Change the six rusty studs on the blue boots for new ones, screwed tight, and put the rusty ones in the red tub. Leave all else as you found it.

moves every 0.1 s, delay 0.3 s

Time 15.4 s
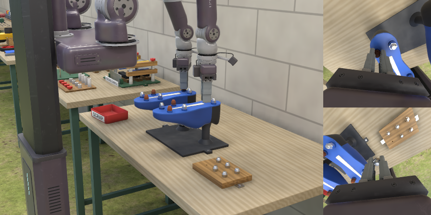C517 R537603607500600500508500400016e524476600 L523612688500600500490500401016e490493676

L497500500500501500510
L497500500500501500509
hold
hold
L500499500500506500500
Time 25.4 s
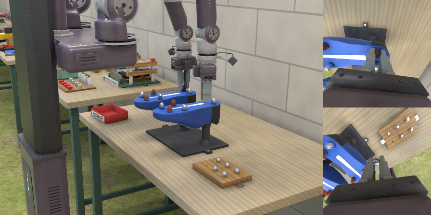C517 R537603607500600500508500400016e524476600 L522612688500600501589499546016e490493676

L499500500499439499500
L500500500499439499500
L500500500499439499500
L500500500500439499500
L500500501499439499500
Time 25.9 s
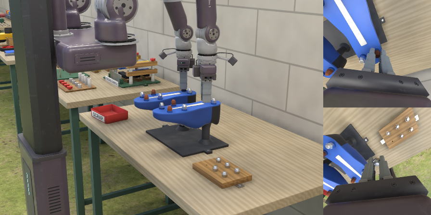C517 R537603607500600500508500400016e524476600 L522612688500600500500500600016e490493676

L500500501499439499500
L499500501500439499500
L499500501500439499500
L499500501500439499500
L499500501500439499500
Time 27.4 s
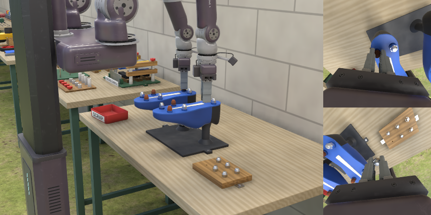C517 R537603607500600500508500400016e524476600 L523612688500600500499500400016e490494676

hold
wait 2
L499499500500500500510
L499499500500500500509
hold
hold
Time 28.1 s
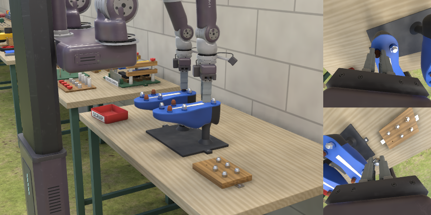C517 R537603607500600500508500400016e524476600 L523612688500600500501500400016e490494676

L499499500500503500500
L498500500500522500500
L498500500501545500500
L498500500501557500500
L498499500500561500500
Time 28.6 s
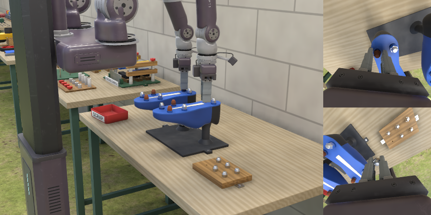C517 R537603607500600500508500400016e524476600 L523612688500600500496500400025e490494676

L499499500500561500500
L499499500501561500500
L499499500501561500500
L499499499500561500500
L499499499500560500500
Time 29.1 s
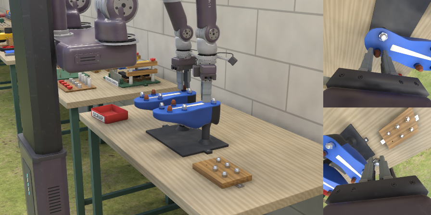C517 R537603607500600500508500400016e524476600 L522612688500600500412500452025e489494676

L499499500501560500500
L499499500501560501500
L499499500501561501500
L499499500500561500500
L499499500500561500500
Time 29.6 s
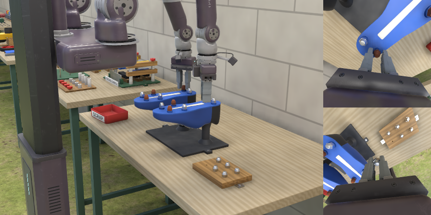C517 R537603607500600500508500400016e524476600 L522612688501600501417500555025e489494676

L498499500501561500500
L498500499501561500500
L499500499501561500500
L499499499501560501500
L499499500501560501500
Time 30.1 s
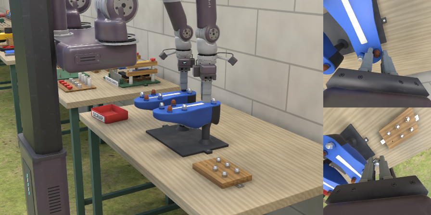C517 R537603607500600500508500400016e524476600 L522612688501600500522500598025e489494676

L499499500501561500500
L499499500500561500500
L499499500500561500500
L499499500501561500500
L499499500501558500475
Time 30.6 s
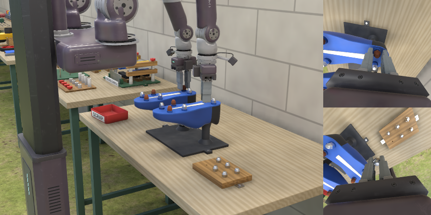C517 R537603607500600500508500400016e524476600 L522612688500600500593500536025e489494676

L499499500500538500500
L498499499500516500500
hold
L498499500500497500500
L498499500500478500500
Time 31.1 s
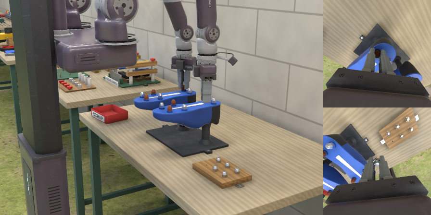C517 R537603607500600500508500400016e524476600 L522612688500600500587500451016e489494676

L498498500500455500500
L498498500499442500500
L498497500499439500500
L499497500500439499500
L499497500500438499500
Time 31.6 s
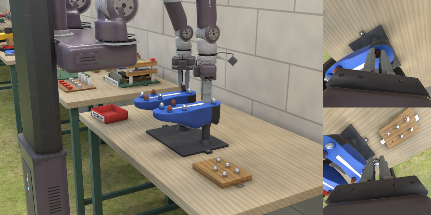C517 R537603607500600500508500400016e524476600 L522612688500600500599500490016e489494676

L499497500499439499500
L499497500499439499500
L499497500499439500500
L499498500499439500500
L499498500500439499500
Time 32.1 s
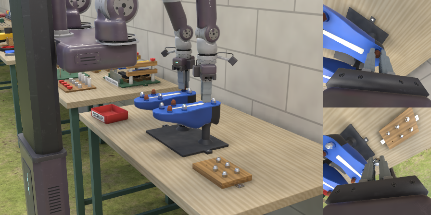C517 R537603607500600500508500400016e524476600 L522612688500600500555500584016e489494676

L499498500500439499500
L499498501499439499500
L499498501499439499500
L499498501500439499500
L499498501500439499500
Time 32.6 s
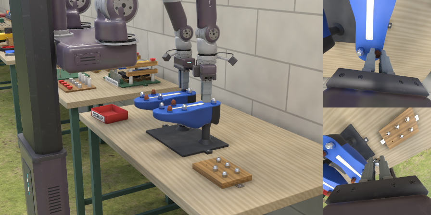C517 R537603607500600500508500400016e524476600 L522612688500600500451499587016e489494676

L499498501499438499500
L499498501499439499500
L499498501500439499500
L498498501500438499500
L498498501500438499500
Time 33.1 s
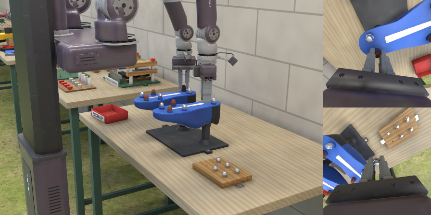C517 R537603607500600500508500400016e524476600 L522612688500600500400500496016e489494676

L498498501500442499500
L498496501500461500500
L498495501500484500500
L498496500500497500500
hold
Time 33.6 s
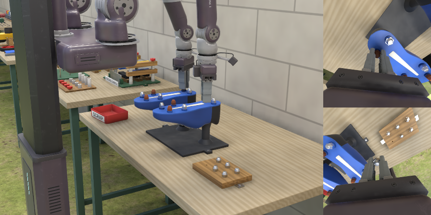C517 R537603607500600500508500400016e524476600 L522612688500600500454500411016e489494676

hold
hold
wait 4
R497499508500495500500 L499490499
R495499519500490500500 L496482501
R492499535500488500500 L483477508500503500500
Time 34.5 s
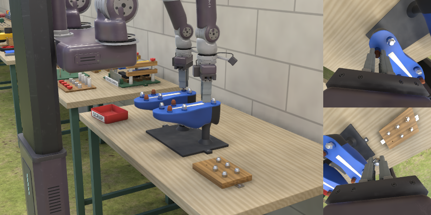C517 R537603607500600500508500400016e524476600 L522611688500600500460500408016e488493676

R489499548501488500500e491503517 L467478517500507500500e484473513
R486499557501488500500e481506535 L454483526500509500500e489483510
R485498562500488500500 L446492530500509501500
R486499563500488500500 L443498531500509501500
R486499563501488500500 L443500531500510501500
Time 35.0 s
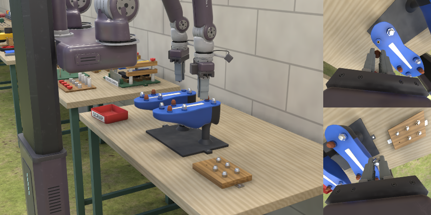C517 R535603620500600500523500403016e519477608 L516603691501600500456501410016e484484678

R486499562502489500500 L444502531501510501500
R487498562502489501500 L443504530501510501500
R487498562501488501500 L443506530501509501500
R487499561501488500500 L443509530501509501500
R487499556501488500500 L444512530501510501500
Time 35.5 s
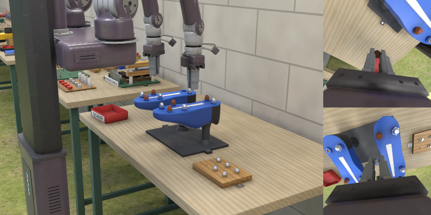C517 R528603655501600499545499411016e507485628 L486601709501600500440500420016e467478695

R489499549501488500500 L445516529501510501500
R492499535502490500500 L448521528501510501500
R495499522502492501500 L450526527500510501500
R498499510 L454534524500510500500
L461541521501509500500
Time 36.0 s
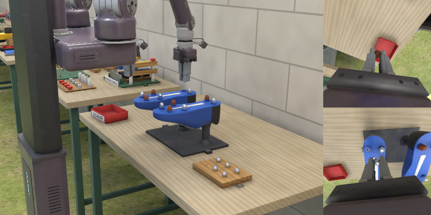C517 R522602682500600499561499421016e500495638 L460607723500600500428500430016e452481709

L471545515501509500500
L482543509501510500500
L491533504501508500500
L496522501501506500500
L498511500501504500500
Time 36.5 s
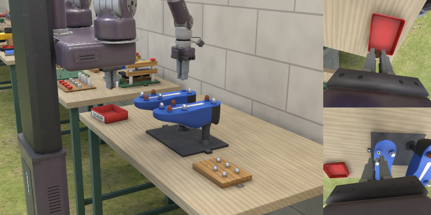C517 R521603688500600500567501426016e499499640 L439626735500600499418500443016e437499723

L499503499
hold
hold
hold
L500499499
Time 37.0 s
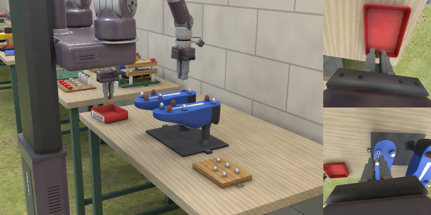C517 R521603688500600500567501426016e499499640 L437637736500600500413500451016e435510725

R500499498
R500499497
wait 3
R501505499 L500506499
R503511499 L500515500
R504515498500500499500 L500522500
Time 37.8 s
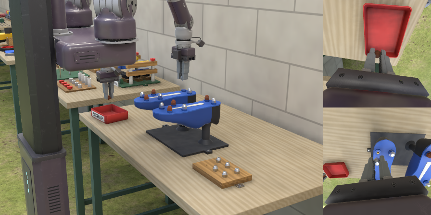C517 R521603688500600500567500425016e500498640 L437636736500600500413500451016e435510725

R503516498 L500524500
R501514498 L500524499
R500510499 L500522498
R500507499 L500516498
R500505498 L500511498
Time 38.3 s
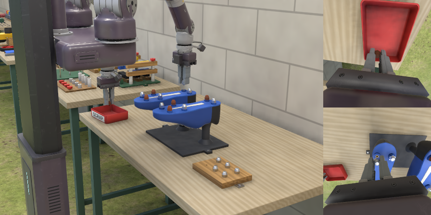C517 R523608688500600500567500426016e500504640 L437645737500600500413500451016e435518726

R500503498 L500507499
R499502498 L500504499500500500510
L500501499
hold
hold
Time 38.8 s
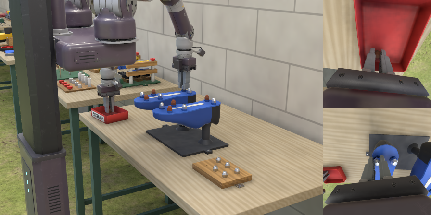C517 R522613688500600500567500426016e501508641 L437654737500600500413500451016e435527725

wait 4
L501499498
hold
hold
L500498499
hold
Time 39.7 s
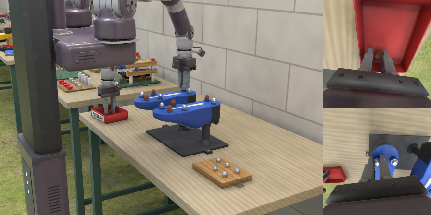C517 R523613688500600500567500425016e501508641 L437654737500600500413500451026e435528725

R501500498500504500500 L500498499
R501501498500525500500 L500494499
R501501498500547500500 L500488499
R500501498500559500500 L500480498
R500501498499563500500 L500474499
R500501498499564500500 L500469499
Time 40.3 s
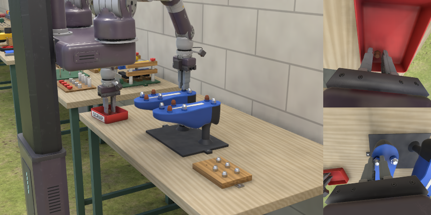C517 R523613688500600500556500417016e501508641 L437653737500600500413500451026e436527725

R500501499500563500500 L500466499500500500504
R500501499500563500500 L500465498
R500501499500563500500 L501465497
R501501499500563500500 L502466497
R501501499500563500500 L503466496
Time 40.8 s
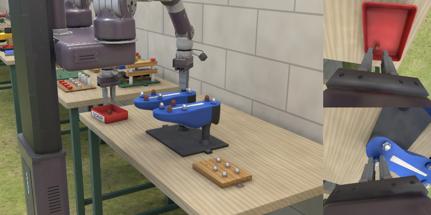C517 R523613688500600500453500412016e501508641 L437640736500600500413500451030e436513725

R501500499500564500500 L504466494
R501500499500563500500 L505466493
R501500499500563500500 L507467491
R501500499500563500500 L509468489
R501500499500563500500 L512470486
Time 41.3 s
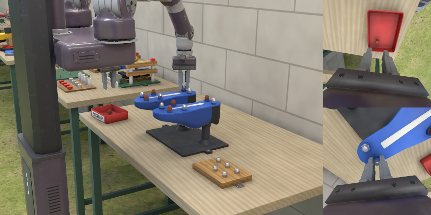C517 R522613688500600500400500505016e501508641 L438622735500600501413500451030e436496722

R501500499500563500500 L514472483
R501500499500563500500 L517477479
R501500499500563500500 L519483477
R501500499500564500500 L521490475
R502500499500564500500 L521495474
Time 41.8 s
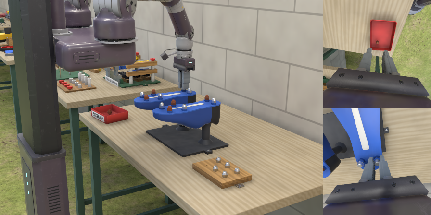C517 R522613688500600500461500592016e501508641 L443606729500600501413500451030e440481714

R501500498500563500500 L518498477
R501500498500563499500 L514499482
R501500498499563499500 L508500489
R501500498499559500500
R501498498500539500500
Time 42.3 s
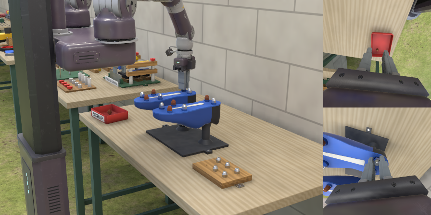C517 R522613688499600500566500576016e501509641 L453601718500600500413500451030e448475706

R501496498
hold
hold
hold
hold
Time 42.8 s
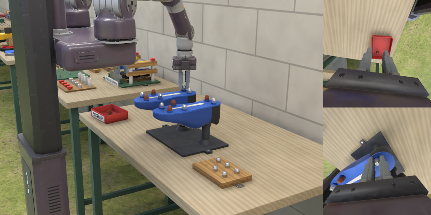C517 R522613688500600500600500507016e501508640 L455602715500600500413500451030e450475705

hold
hold
hold
R500499498
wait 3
R500499499
hold
hold
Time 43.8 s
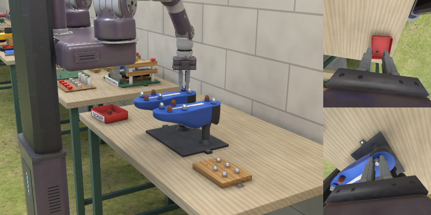C517 R522613688500600500600500507016e501508641 L455602715500600500413500451030e450475704

hold
R500499499500500500510 L500499499500486500500
R500499499500496500509 L499499499500473500500
R500499498500476500500 L498499499499478499500
R500498498500454499500 L499499499498494497500
R499498498501443499500 L500499499499514496500
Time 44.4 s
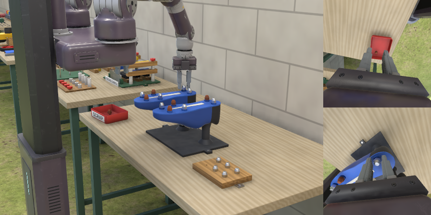C517 R522613688500600500600500507026e501509641 L455602715500600500420500441030e450475704

R498499498501440500500 L500498498500528497500
R499500498500439500500 L499498498502535499500
R500501498500439500500 L500499499502537500500
R500500499500440500500 L500500499501537500500
R500499499500440500500 L500499499501537500500
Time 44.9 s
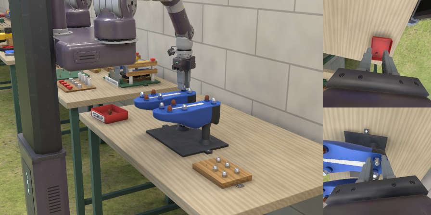C517 R522613688500600500550500587025e500508641 L455602715504600498410503457030e445477700

R499499499500439500500 L499499499502536500500
R499498498501439500500 L499499498502536500500
R499499498501439500500 L500499498501536499500
R500499498500440500500 L500499498501536499500
R500499498500440500500 L500499498501536500500
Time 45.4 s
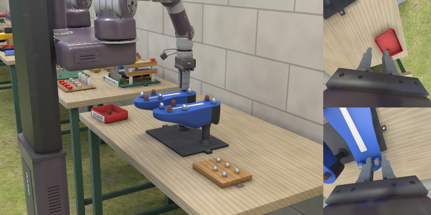C517 R522613688500600500456500590025e500509641 L455602715503600499401503516030e444477698

R500499499500439500500 L499499499502537500500
R500499499501439500500 L500499499502537500500
R499499499501439500500 L499499498501536500500
R499498498501439499500 L500499498501536500500
R499499498500440499500 L499499499501536499500
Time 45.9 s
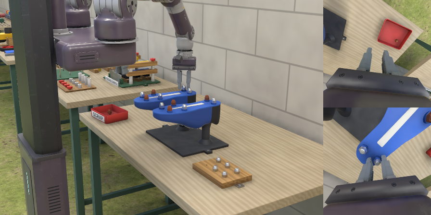C517 R523613688500600500400500502025e500509640 L455602715503600498432503573030e443478695

R500499499500439499500 L499499499502537499500
R500499499500439500500 L500499499502536499500
R499499498501439500500 L500499498502536500500
R500499498501439500500 L500499498501537500500
R500499498501439500500 L500498499501537500500
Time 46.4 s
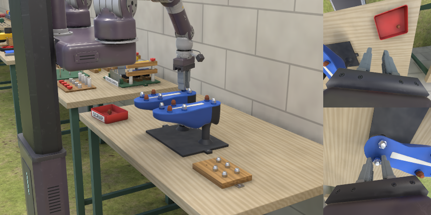C517 R522613688500600500462500408025e500509640 L455602715504600498497502600030e442479693

R500499499500444500475 L499499499502536500500
R499499499500464500500 L499499498502536502500
R499499499500489500500 L500499499503534503500
R499499498500522500500 L500499499502522503500
R499499498500548500500
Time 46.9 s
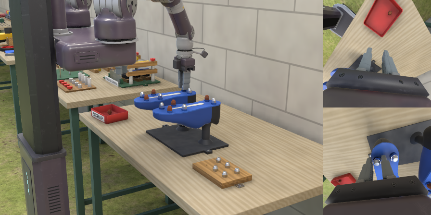C517 R523613688500600500551500414017e500509640 L455602715503600499554500584030e441480692

R499499498500560500500
R499499499500563500500
R499499499500563500500
R499499499500563500500
R499499499499562500500
